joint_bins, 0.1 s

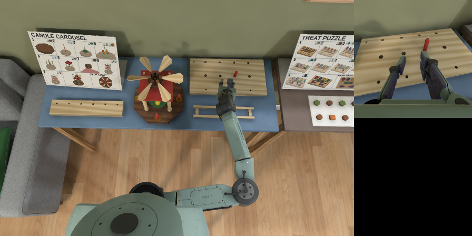R joints 89 96 -95 102 -119 36 43, 821 -350 84, 80 -15 -58, -19 -98 0, 36. Torso joints 572. Base. Camera 215 -109 1236, 33 1 -94, 2 -100 0

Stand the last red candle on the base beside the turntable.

123 129 126 116 134 125 123 76 127 128 128 128
